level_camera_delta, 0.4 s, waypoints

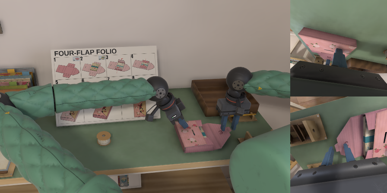R 338 691 866, 0 100 0, -99 0 -16, 32. L 170 689 871, 57 82 9, -16 0 99, 0. Camera 733, 1 54 84, 100 -3 0

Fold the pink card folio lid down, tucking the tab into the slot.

R495508499501500497500 L501505500500500501501
